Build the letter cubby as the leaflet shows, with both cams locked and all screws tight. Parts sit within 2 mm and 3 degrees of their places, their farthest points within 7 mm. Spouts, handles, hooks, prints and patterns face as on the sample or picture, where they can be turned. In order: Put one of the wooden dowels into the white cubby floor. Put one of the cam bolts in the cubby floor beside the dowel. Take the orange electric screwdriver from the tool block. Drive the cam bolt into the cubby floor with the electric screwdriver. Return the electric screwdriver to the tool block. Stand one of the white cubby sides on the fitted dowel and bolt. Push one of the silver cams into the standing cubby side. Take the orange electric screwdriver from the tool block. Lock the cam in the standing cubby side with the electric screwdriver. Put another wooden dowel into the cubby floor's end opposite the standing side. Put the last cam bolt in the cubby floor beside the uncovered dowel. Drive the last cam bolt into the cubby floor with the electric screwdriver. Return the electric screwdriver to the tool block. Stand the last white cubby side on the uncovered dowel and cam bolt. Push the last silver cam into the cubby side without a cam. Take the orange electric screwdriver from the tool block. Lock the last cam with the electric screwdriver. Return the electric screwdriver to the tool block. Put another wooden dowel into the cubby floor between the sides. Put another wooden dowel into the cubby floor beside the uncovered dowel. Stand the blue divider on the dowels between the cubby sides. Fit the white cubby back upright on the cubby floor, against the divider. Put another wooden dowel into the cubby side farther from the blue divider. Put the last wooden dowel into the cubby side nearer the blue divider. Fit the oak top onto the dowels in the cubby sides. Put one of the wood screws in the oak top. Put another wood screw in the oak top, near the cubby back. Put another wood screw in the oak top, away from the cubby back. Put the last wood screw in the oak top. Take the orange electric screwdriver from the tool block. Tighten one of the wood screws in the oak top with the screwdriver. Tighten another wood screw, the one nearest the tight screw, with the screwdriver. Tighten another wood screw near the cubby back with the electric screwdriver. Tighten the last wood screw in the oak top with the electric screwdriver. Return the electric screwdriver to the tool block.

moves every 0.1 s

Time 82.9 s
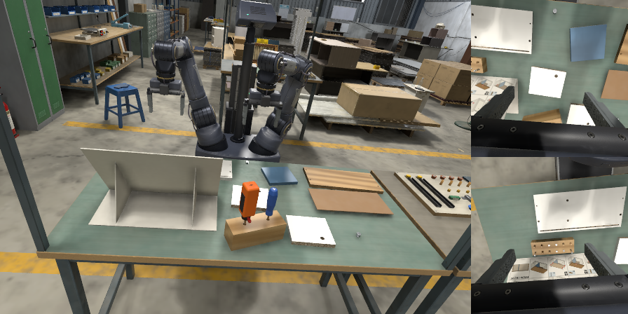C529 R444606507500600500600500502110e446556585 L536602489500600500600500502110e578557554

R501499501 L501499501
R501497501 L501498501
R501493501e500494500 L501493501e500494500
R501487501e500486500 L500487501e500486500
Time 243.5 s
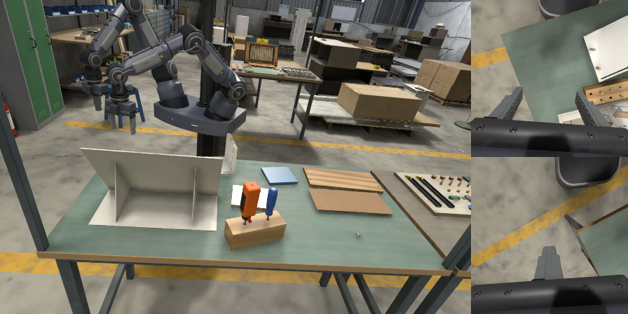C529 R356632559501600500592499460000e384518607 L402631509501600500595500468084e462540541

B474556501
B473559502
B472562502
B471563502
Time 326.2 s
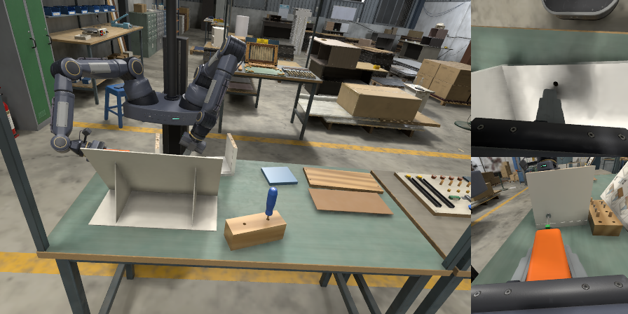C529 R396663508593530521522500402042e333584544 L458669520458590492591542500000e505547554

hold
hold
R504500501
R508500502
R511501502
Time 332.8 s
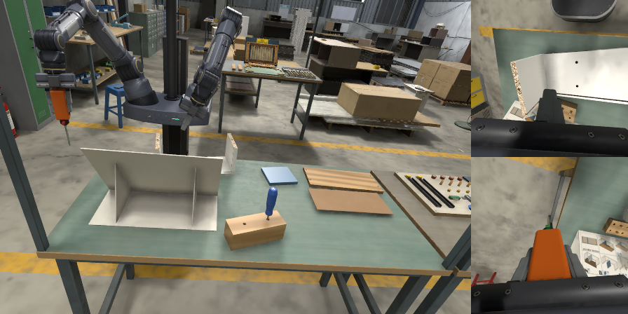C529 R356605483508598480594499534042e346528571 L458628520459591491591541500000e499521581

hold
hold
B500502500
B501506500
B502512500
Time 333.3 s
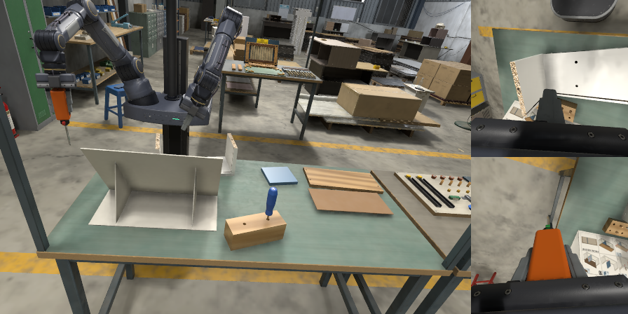C529 R357605483508598479594499534042e347528571 L459628520459591491591541500000e500521581

B504519500
B505526500
B505533500
B506538500
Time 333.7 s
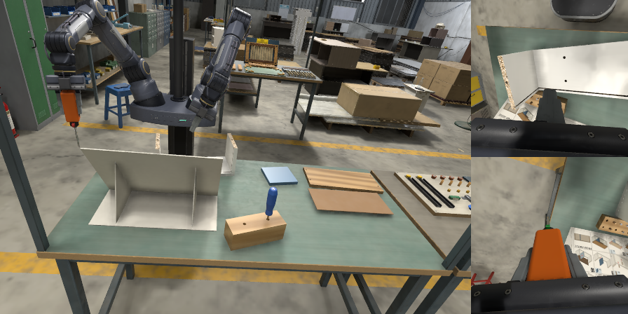C529 R368605481508598480594499534042e358528569 L470628518459591491591541500000e511521579

B508543500
B509548501
B509554501
B510558500
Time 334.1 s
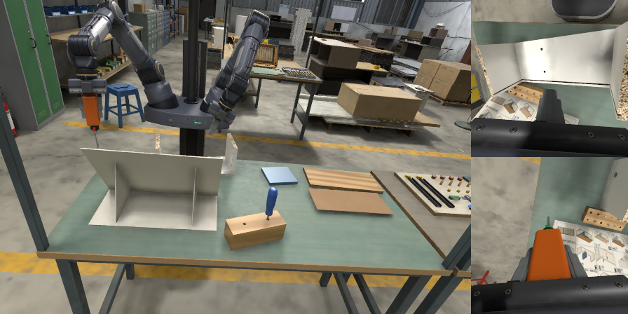C529 R389605477508598480594499534042e379528565 L491628514459591491591541500000e532521575

B510561500
B511565501
L500499501 B512568501
B512568500
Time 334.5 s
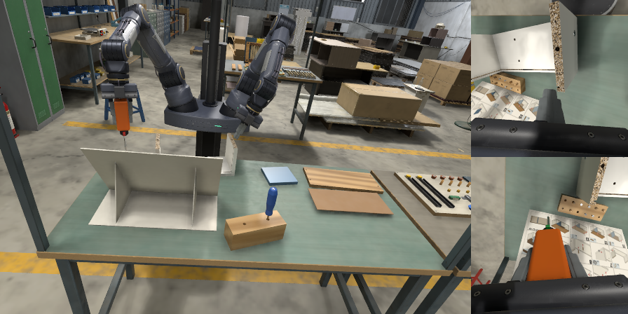C529 R417605472508598479594499534042e407528560 L519628509459591491591541500000e560521570

B512570500
R500498502 B512572500
B512573501
B512571501
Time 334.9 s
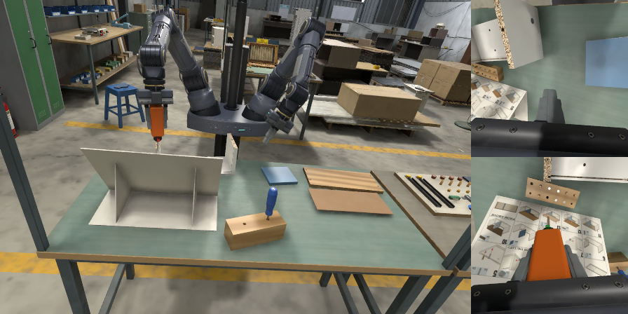C529 R449605467508598480594499534042e438528555 L551628504459591491591541500000e591521565

B512569501
B512568500
B512566500
B511563500
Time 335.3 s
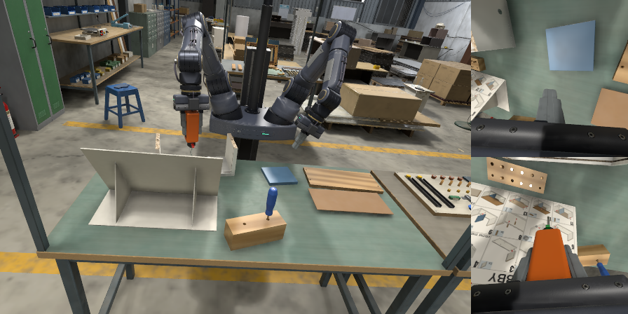C529 R478605461508598480594500534042e468528550 L580628499459591491591541500000e621521560

B510559501
B509554501
B508549500
B508546500
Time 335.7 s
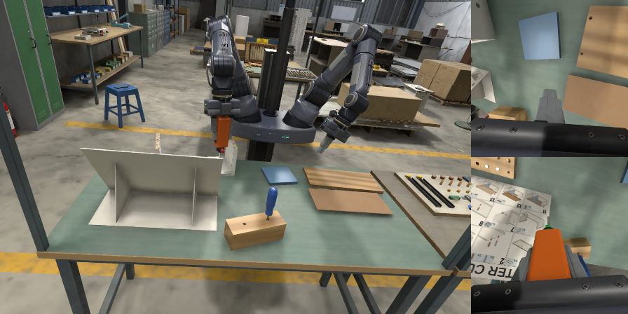C529 R503605457508598480594500534042e492528545 L605628495459591491591541500000e645521556

B507540500
B506534500
B505528500
B504522500
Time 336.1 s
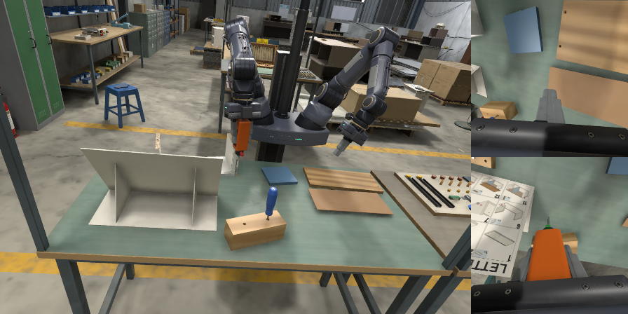C529 R519605455508598480594500534042e508528543 L620628492459591491591541500000e660521553

B503514500
B501508500
B503503500
B514500500
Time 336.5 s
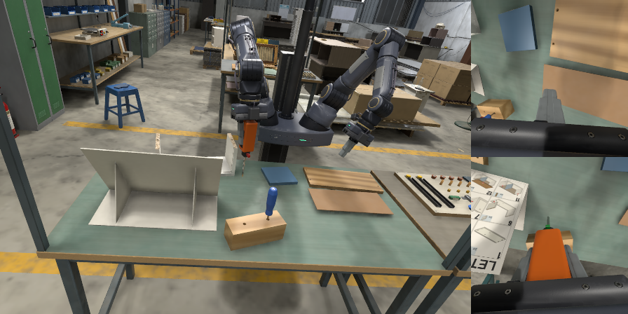C529 R523605454508598479594500534042e512528542 L624628491459591491591541500000e665521552

B530499500
B542500500
B549500501
B547500501
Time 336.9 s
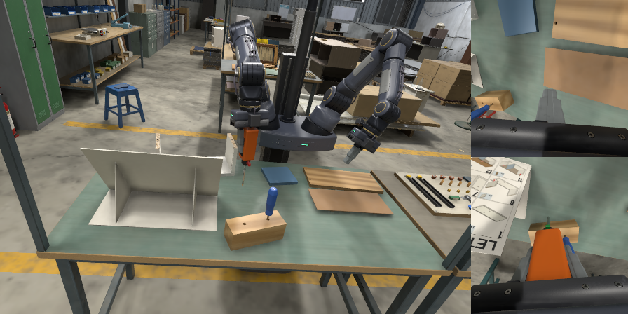C529 R522605437508598480594499534042e512529525 L624628474459591491591541500000e664521536

B539500500
B526500500
B510500500
hold
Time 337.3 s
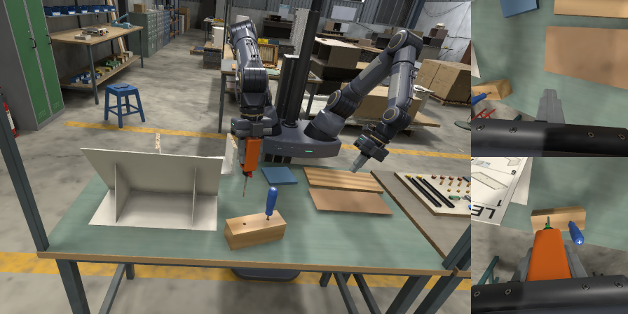C529 R523605424508598480594499534042e512528514 L624628462459591491591541501000e665521525

hold
hold
hold
hold
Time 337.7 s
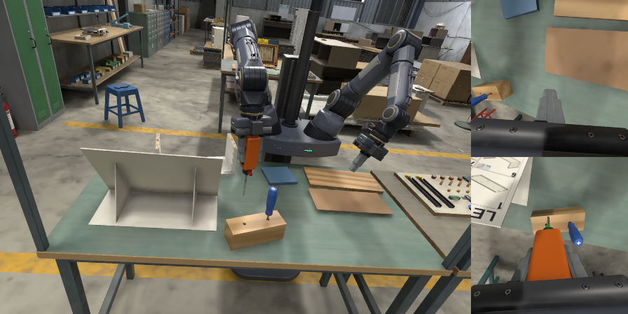C529 R523605425508598480594499534042e512528514 L624628463459591491591541500000e665521524

hold
hold
hold
hold
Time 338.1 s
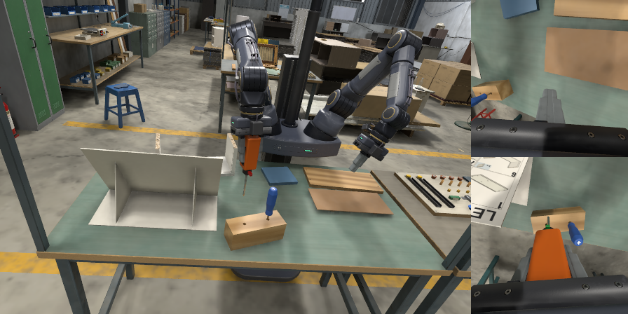C529 R523605425508598480594499534042e512528514 L624628463459591491591541500000e665521524

R502503492
R503508483
R504515478500499500500
R505519476
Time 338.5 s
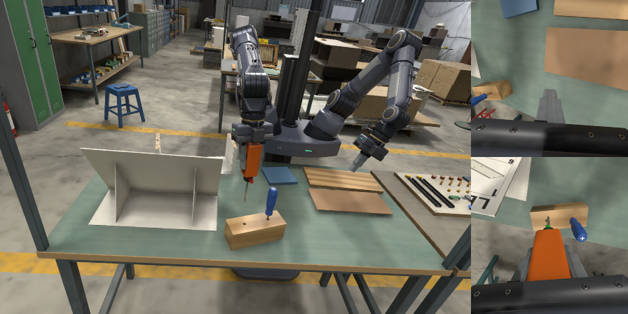C529 R524610417508598480594499535042e514535504 L624628463459591491591541500000e665521524

R504517477
R503510481499499501500
R502503491
hold
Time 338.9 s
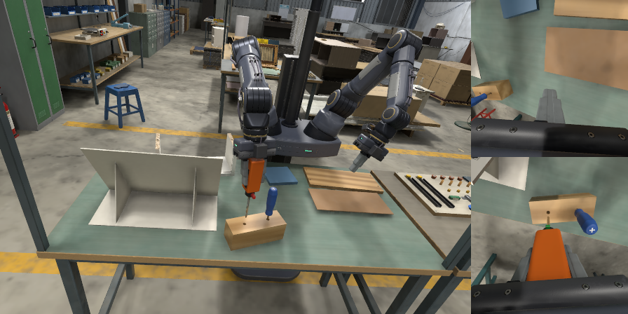C529 R525615411508598480593500536042e515539499 L624628463459591491591541500000e665521524

hold
hold
hold
hold
R500505501
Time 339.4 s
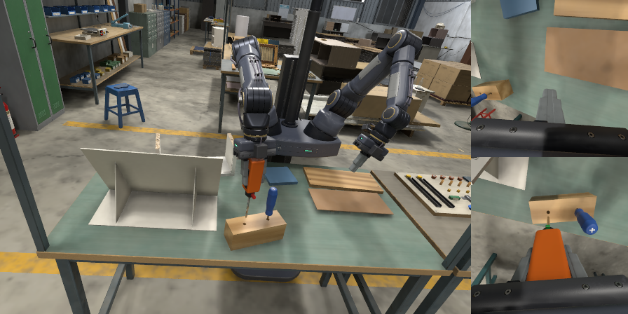C529 R525615411508597479593500536042e515539499 L624628463459591491591541500000e665521524

R500512501500501499500
R500514502
R500511502500500500500
R500508501
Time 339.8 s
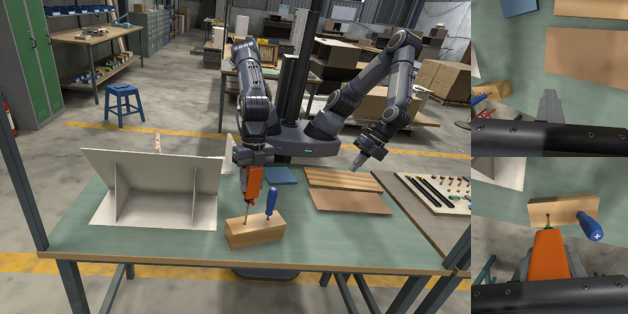C529 R525621411508598480593500535042e515541498 L624628463459591491591541500000e665521524

R500508501
hold
hold
hold
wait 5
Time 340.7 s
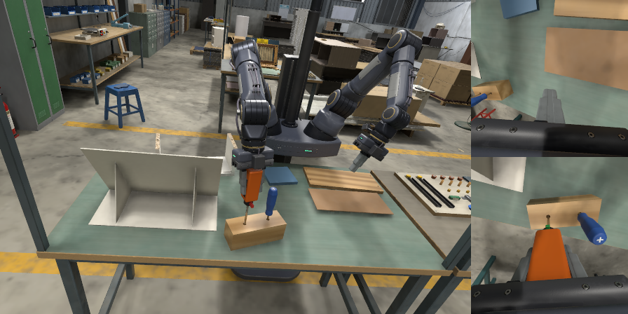C529 R525623411508598480593500536042e515542498 L624628463459591491591541500000e665521524

R500511501
R500523501
R500528500
R500523500
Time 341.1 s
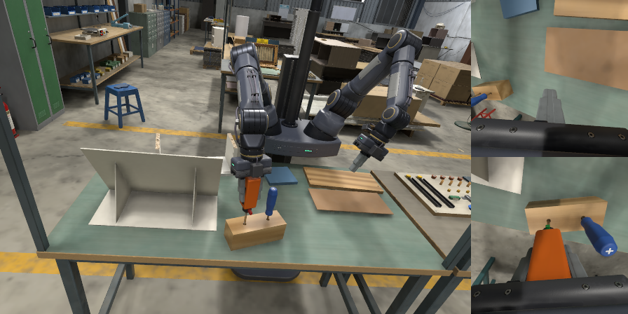C529 R525633411508598480593499535042e514546495 L624628463459591491591541500000e665521524

R501517501
R501510501
R501504501
hold
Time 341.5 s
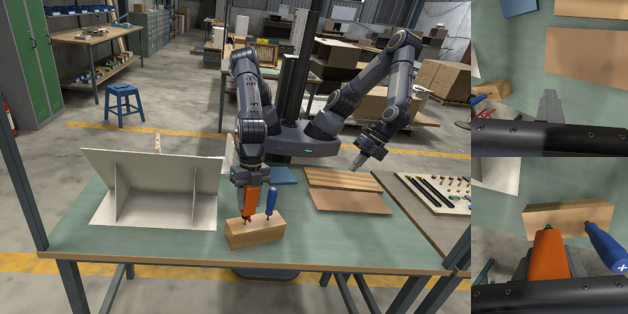C529 R525637411508598480593500536042e514547494 L624628463459591491591541500000e665521524

hold
R500499501499500500522
hold
R500498500
hold
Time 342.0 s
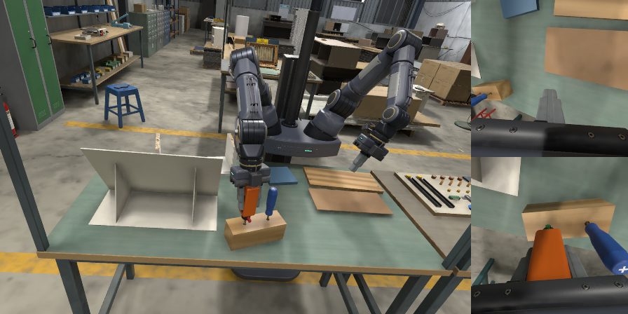C529 R525637410508598479593500535056e514547494 L624628463459591491591541500000e665521524

hold
hold
R500497502
R500484502
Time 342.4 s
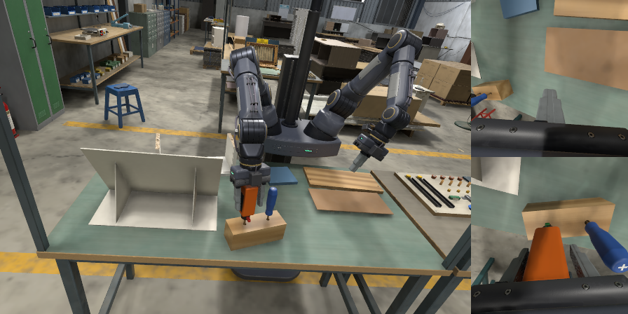C529 R525637411508598479593500535064e514547494 L624628463459591491591541500000e665521524

R500469501
R500459501
R499455502501500500460
R494455506501501500460
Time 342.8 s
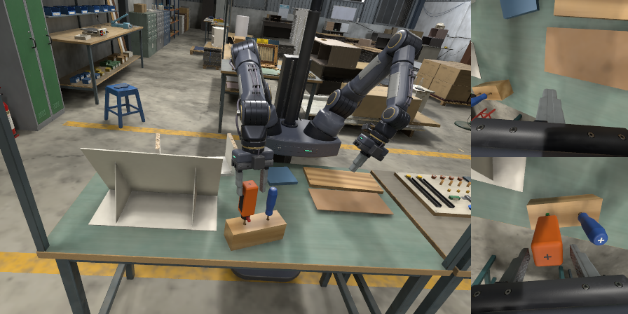C529 R525621411508598480594500535064e515541498 L624628463459591491591541500000e665521524

R486456512501502500460
R472463522502503500468
R460472531503504500500
R454480535503505500500
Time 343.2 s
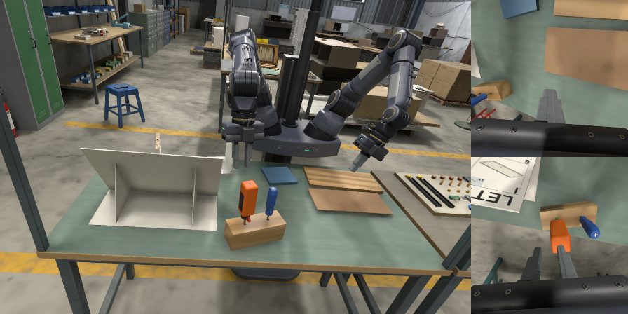C529 R513605419507598482595499531024e511534507 L624628463459591491591541500000e665521524

R453485537503505500500
R452491537504504500500
R450495538504504500500
R452501537503504500500
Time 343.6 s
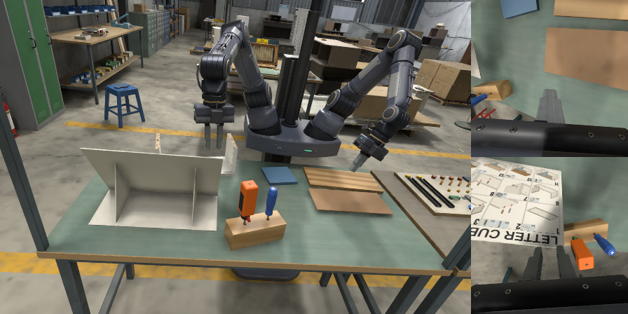C529 R492601434506599486597498525022e504529518 L624628463459591491591541500000e665521524

R452505537503504501500
R453510537503504501500
R453515537503505501500
R454521536503505501500
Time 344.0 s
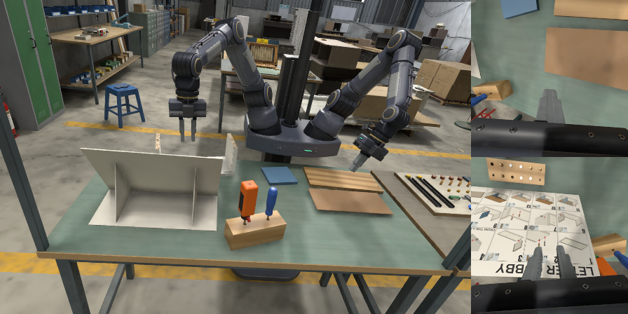C529 R471605450504599490598498518022e498528526 L624628463459591491591541500000e665521524

R456526535503505501500
R460532532503504501500
R462536530503504501500
R464541529503505501500
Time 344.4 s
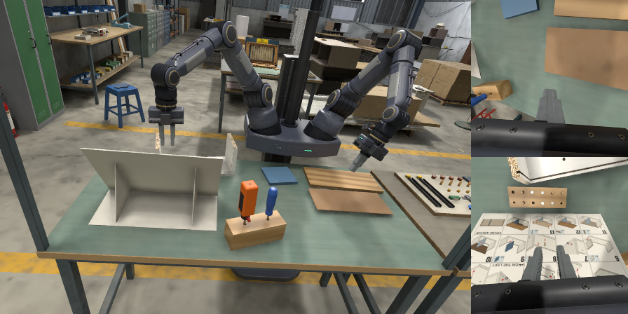C529 R452619463503600495599498511022e492532527 L624628463459591491591541500000e665521524

R468544525503505501500
R472547523503504501500
R475548521502504501500
R480543517502504501500
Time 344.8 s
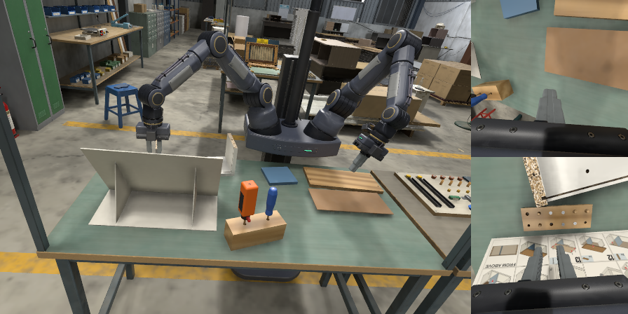C529 R439640473502600499600498505022e484541523 L624628463459591491591541500000e665521524

R486534512502503501500
R493518506
R499505503500501501500
R501499501
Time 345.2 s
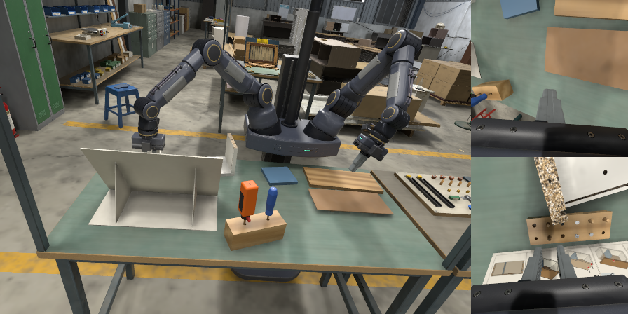C529 R434650476501600500600499501022e480546521 L624628463459591491591541500000e665521524

hold
R501501501
R501512500
R501524500
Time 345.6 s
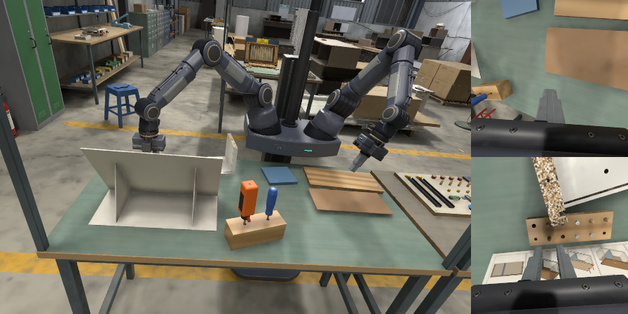C529 R435652476500600500600500501022e480548520 L624628463459591491591541500000e665521524

R500528500499499501500
R501526501
R501519502500500500500
R501513501
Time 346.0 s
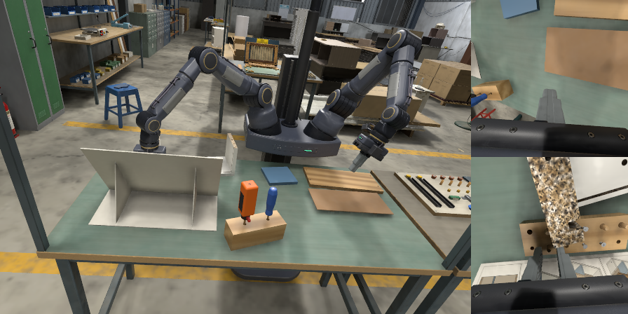C529 R434663476500600500600500502022e477554518 L624628463459591491591541500000e665521524

R501506501
hold
hold
R501499501500500500478
hold
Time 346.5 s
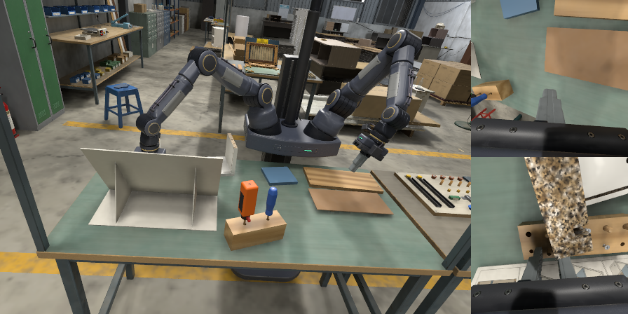C529 R435665476500600500600500502022e477555517 L624628463459591491591541500000e665521524

hold
hold
hold
hold
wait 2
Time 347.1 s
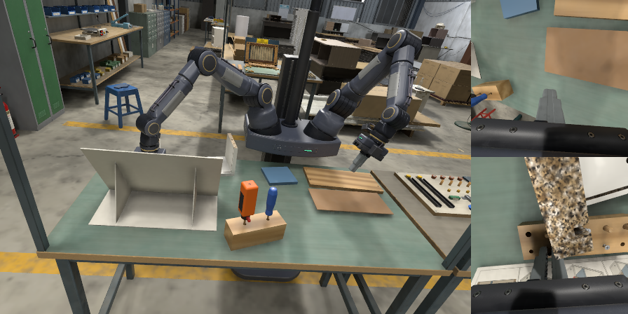C529 R435665476500600500600500502006e477555517 L624628463459591491591541500000e665521524

R500486500
R501472500
R502462501
R502459503
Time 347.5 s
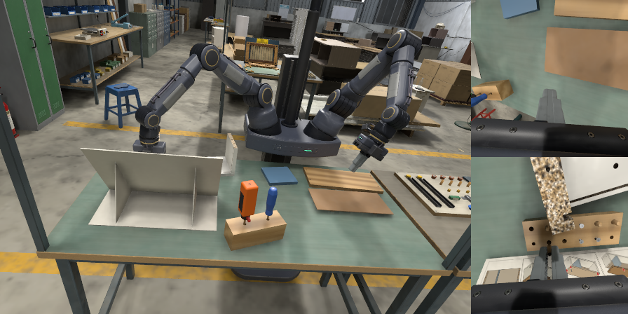C529 R435655476500600500600500502006e479549520 L624628463459591491591541500000e665521524

R504452505
R508446508
R515446515
R522454522500500500500
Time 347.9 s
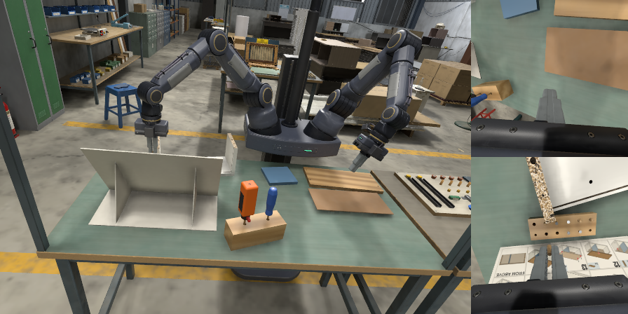C529 R438634479500600500600500502006e486536528 L624628463459591491591541500000e665521524

R531473530
R537496536500500500500
R538515537
R534528535
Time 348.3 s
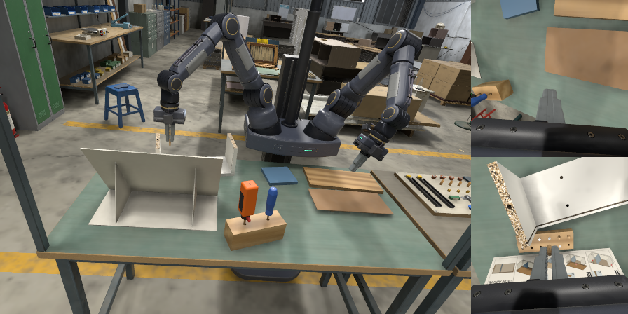C529 R452630494499600499600501502006e495524540 L624628463459591491591541500000e665521524

R530538531
R527542527
R520542519
R512538512
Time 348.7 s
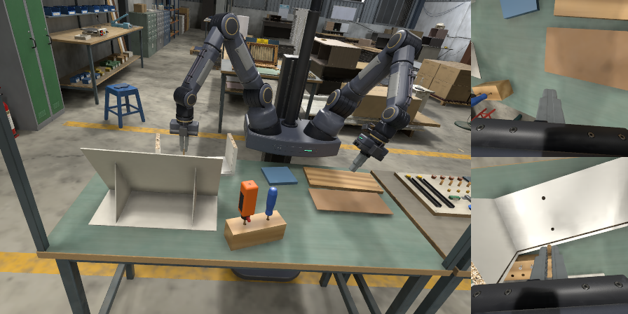C529 R463648505500600500600500502006e494525539 L624628463459591491591541500000e665521524

R505533507
R502526503
R501514501
hold
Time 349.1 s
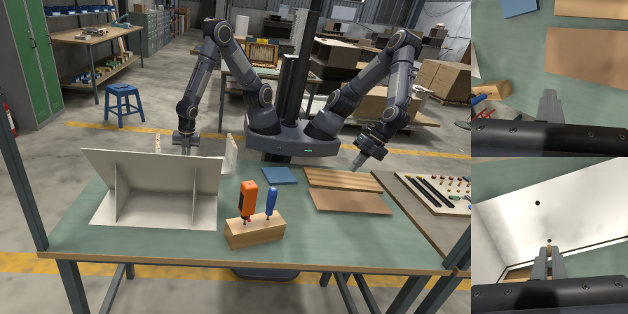C529 R464659506500600500600500502006e489531534 L624628463459591491591541500000e665521524

hold
hold
R500506500
R500512500500501500500
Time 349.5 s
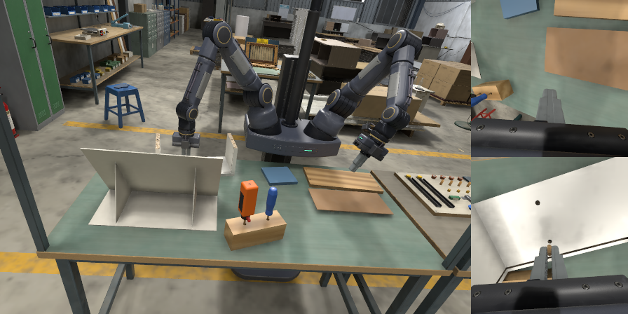C529 R464661506500600500600500502006e488532533 L624628463459591491591541500000e665521524

R501513501
R501510501
R501508501
R500506501
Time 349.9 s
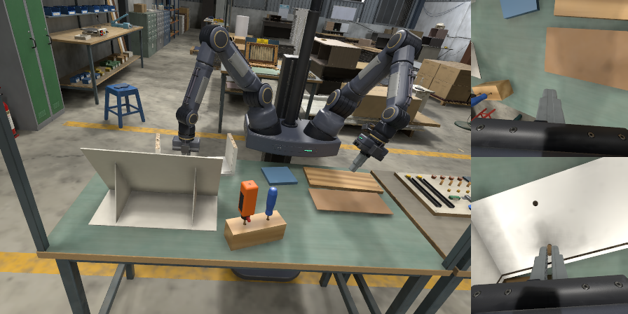C529 R464666506500600500600500501006e486535530 L624628463459591491591541500000e665521524

hold
hold
R500504500
R500507500
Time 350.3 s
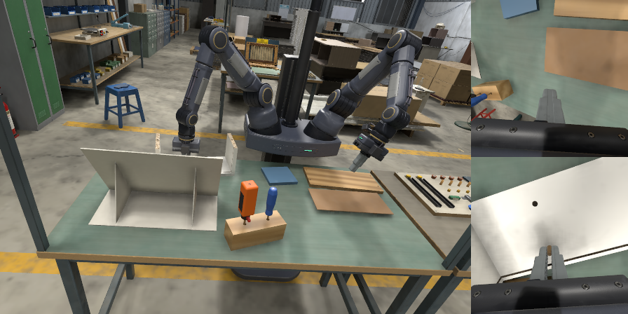C529 R464667506500600500600500501006e485536530 L624628463459591491591541500000e665521524

R500509500
R500510500
hold
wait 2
R500503500
